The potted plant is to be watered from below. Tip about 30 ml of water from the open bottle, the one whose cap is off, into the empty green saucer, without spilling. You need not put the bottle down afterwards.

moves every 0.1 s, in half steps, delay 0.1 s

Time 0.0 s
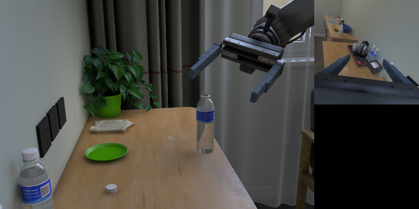C516 R531536414440531426420473553128e658466427

hold
R499506513499502497500
R496514533498506495500
R494524559498512490500
R494530578498516486500
R495532592496520485500
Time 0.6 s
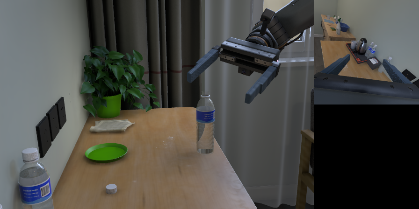C516 R530540424438533429422479559128e655465428

R496532599496520485500
R501530601498520486500
R504526605498522486500
R507522604499522487500
R508520606501522487500
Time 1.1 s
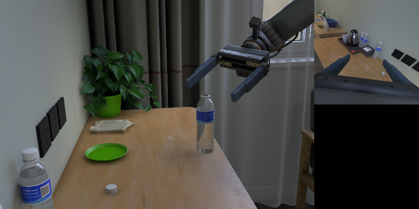C516 R530548451430540440432491573128e647465432

R512518608503520488500
R512514608504520491500
R514510607504520491500
R517508606506520492500
R517508606508518491500
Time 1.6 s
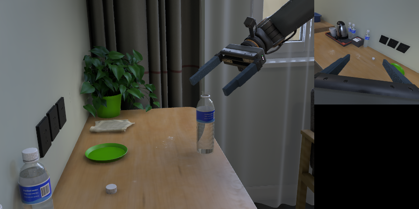C516 R533552480425548455446495584128e642465438

R516510608508516491500
R516512608508516492500
R515518605508514492500
R516530599507512490500
R514546592503508488500
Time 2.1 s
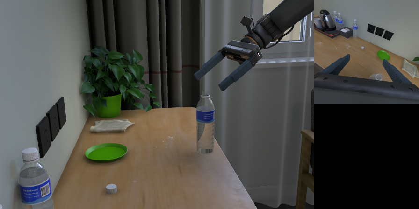C516 R537556508423556468458493590128e638467448

R514554574500506491500
R510560552497502492500
R508552532494500493500
R505542519493500495500
R504524511
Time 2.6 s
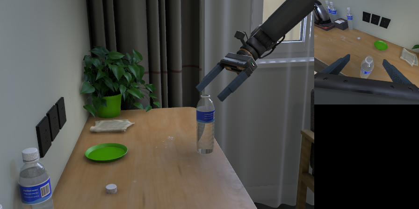C516 R540570524427561469460499591128e631471464

hold
R500502500
hold
hold
R496514498
R491536500
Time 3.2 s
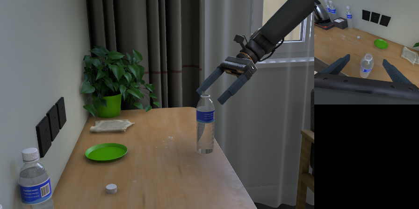C516 R541572525428561468460500592128e630472467

R485560500
R479578497
R476586494
R478586495501500498460
R483578495501500498460
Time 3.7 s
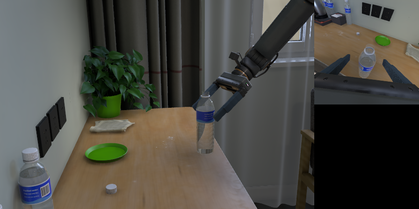C516 R536589524428561468460500592128e624477476

R485566495500500500460
R489550495500500500460
R491536496500502500477
R495520498
hold
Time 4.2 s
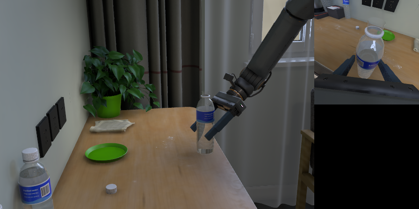C516 R532605523428561468460500592088e618483484

hold
hold
hold
R502500501500500500496
hold
R500500500500500500496
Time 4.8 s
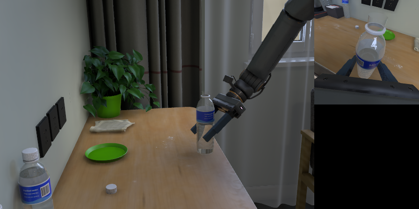C516 R532606523428561469460500592075e617484484

hold
R501500498500500500496
hold
R500500500500500500496
hold
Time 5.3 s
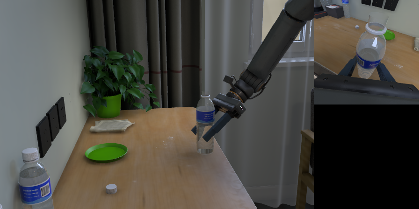C516 R532606523428561469460500592067e617484484

R500500500500500500496
hold
R500500500500500500496
hold
hold
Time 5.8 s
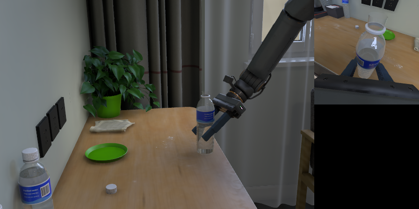C516 R532606523428561469460500592058e617484484

R500500500500500500496
hold
R500500500500500500496
hold
R498494499
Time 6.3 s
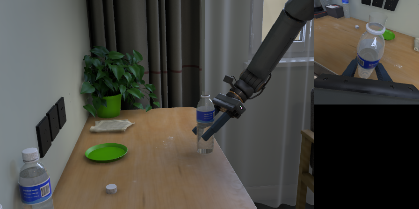C516 R532606523428561469460500592056e617484484

R495478498499500497496
R484460493497500497500
R462454483491502490500
R442458472486506483500
R432472466481506479500
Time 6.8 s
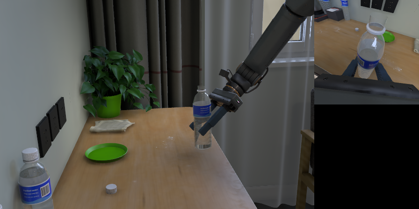C516 R528600521430563467461505592054e617481480

R430486465479506478500
R431494468478506475500
R434492467476508474500
R438498468476508476500
R439498469476506476500
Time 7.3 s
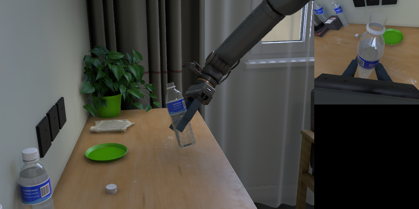C516 R511596512442571459469528591054e606484477

R441498470476506476500
R441500470476506476500
R443502471475506478500
R444504469475506478500
R444508469475506478500
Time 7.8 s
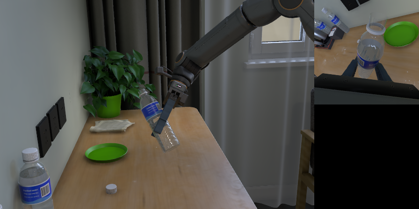C516 R493596503458571444485556582055e592495481

R445514471476506476500
R447524472475504478500
R449530473474504480500
R454534475478506481500
R462530481482506486500
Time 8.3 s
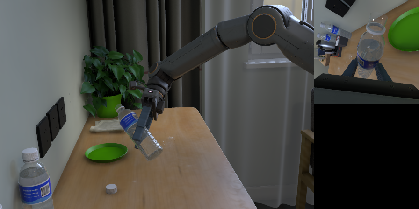C516 R478602495471564429503575566055e576514486

R472522485485504489500
R481516489489502491500
R490508493
hold
hold
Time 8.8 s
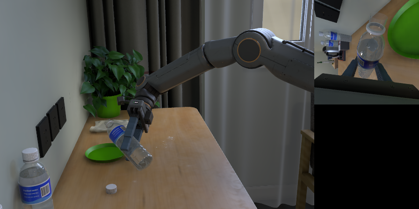C516 R471608491475558423513581557055e568528488

hold
hold
R504504500493500495500
R506508496489498491500
R507510494485498489500
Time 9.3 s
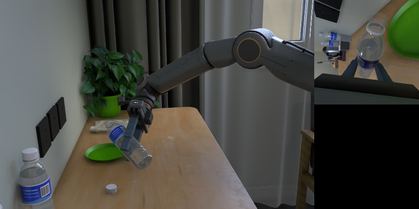C516 R472608491475558422514582556055e568529489

R505506493486500487500
R504502495486500487500
R504498495485500489500
R503498497487500490500
R503498497491500492500
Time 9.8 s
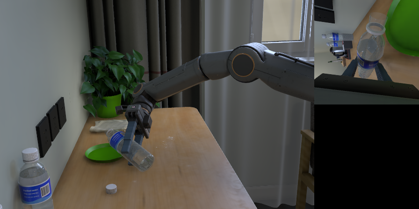C516 R473610490482550416523586546055e565539491

R502498496492500494500
R501496498493500495500
R500498500495500496500
R500496500496500498500
R502496501498500499500
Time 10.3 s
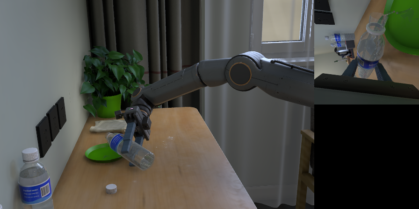C516 R473610489485544412529587539055e564545492

R502498501498500499500
hold
hold
hold
hold
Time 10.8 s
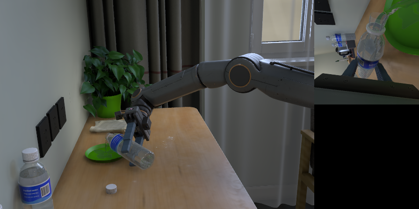C516 R473610489485543411529588537055e564546493

R500498500499500497500
hold
hold
hold
hold
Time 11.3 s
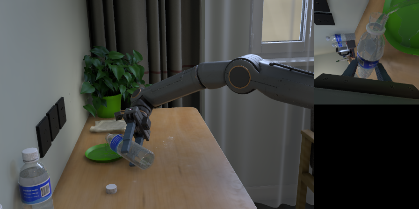C516 R473610489486543411531588537055e564547493

hold
R500498500506500507500
R499498502514500513500
R496494505522500519500
R493488510526500520500
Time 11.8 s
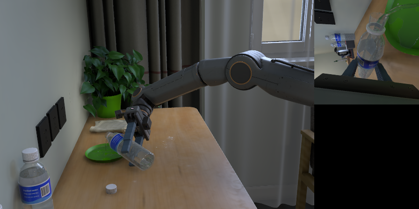C516 R473610489483546413526587541055e565542492

R493476512527500523500
R492468514529500524500
R489464515529500524500
R489466515527500523500
R493472512527500523500
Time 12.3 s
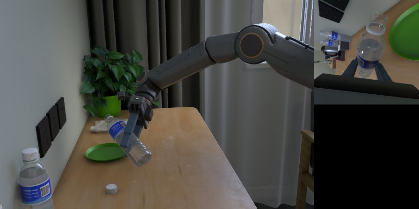C516 R470604492472562427508578562054e570522487

R493476510529500524500
R493482512529500524500
R491486511528500521500
R490488513527502523500
R488488512527500523500
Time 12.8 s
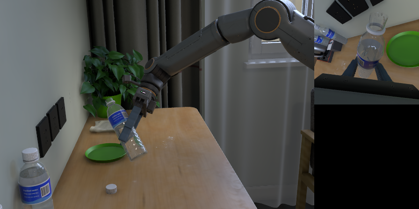C516 R468599495457571444492559581054e578506480

R489490515527500523500
R489492515527500523500
R489492515527500523500
R490494513527500523500
R491496511527500523500
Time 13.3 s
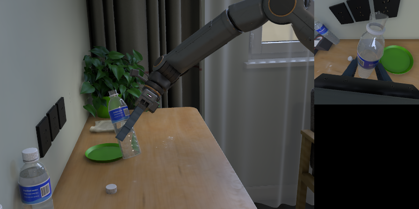C516 R464597499440571463482533593054e584497474

R493498512527500523500
R494500508523500521500
R495498507521500518500
R497500503516500514500
R499500502513500510500
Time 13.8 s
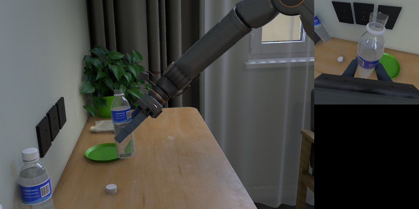C516 R462597502426564479478507597054e588492470

hold
hold
hold
hold
hold
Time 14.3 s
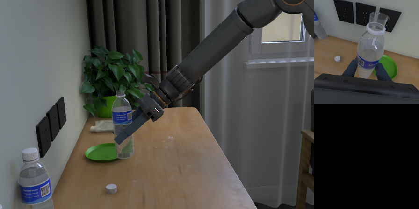C516 R462597502423562483478500598054e588491469

hold
hold
hold
hold
hold
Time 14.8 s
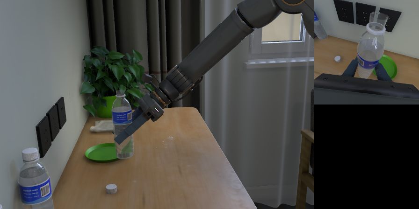C516 R462597502424562483478500598054e588491469

hold
hold
hold
hold
hold
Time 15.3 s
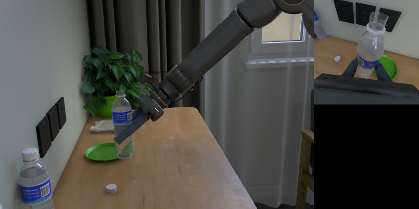C516 R462597502424562483478500598054e588491469

hold
hold
hold
hold
hold
